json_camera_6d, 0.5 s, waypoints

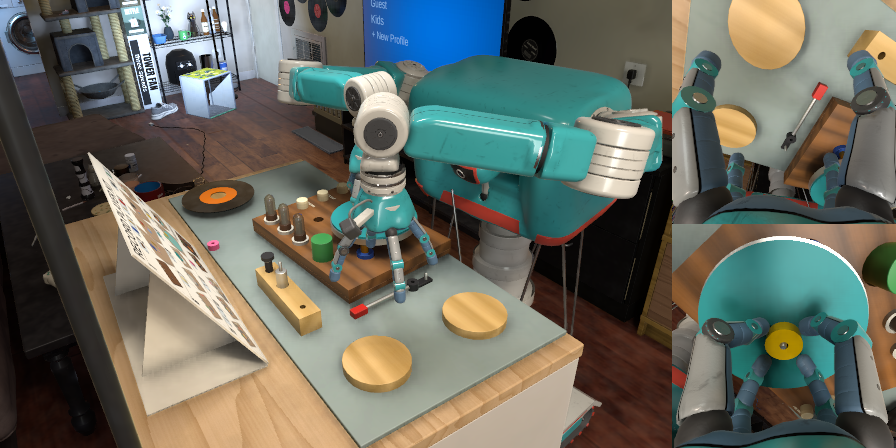R 70 -31 1022, 6 87 49, -75 -28 59, 40, tips 0 -27 123, 27 0 123, 0 27 123, -27 0 123. L 70 61 793, 5 87 49, -98 15 -16, 126, tips 0 73 123, 72 0 123, 0 -73 123, -72 0 123. Base. Camera 584, -6 -87 -49
{"right": {"position": [0.070, -0.031, 1.022], "rotation": [-0.656, 0.403, -0.639, -0.753, -0.284, 0.594], "gripper": 0.040, "thumb": [0.000, -0.027, 0.123], "index": [0.027, 0.000, 0.123], "middle": [0.000, 0.027, 0.123], "ring": [-0.027, 0.000, 0.123]}, "left": {"position": [0.070, 0.061, 0.793], "rotation": [0.213, 0.465, -0.859, -0.976, 0.150, -0.161], "gripper": 0.126, "thumb": [0.000, 0.073, 0.123], "index": [0.072, 0.000, 0.123], "middle": [0.000, -0.073, 0.123], "ring": [-0.072, 0.000, 0.123]}, "base": [0.000, 0.000, 0.000]}

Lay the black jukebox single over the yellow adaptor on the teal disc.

{"right": {"position": [0.068, -0.057, 1.007], "rotation": [-0.656, 0.403, -0.638, -0.753, -0.283, 0.594], "gripper": 0.040, "thumb": [0.000, -0.026, 0.123], "index": [0.027, 0.000, 0.123], "middle": [0.000, 0.027, 0.123], "ring": [-0.027, 0.000, 0.123]}, "left": {"position": [0.070, 0.061, 0.793], "rotation": [0.213, 0.465, -0.859, -0.976, 0.150, -0.161], "gripper": 0.126, "thumb": [0.000, 0.072, 0.124], "index": [0.073, 0.000, 0.124], "middle": [0.000, -0.073, 0.123], "ring": [-0.073, 0.000, 0.124]}, "base": [0.000, 0.000, 0.000]}
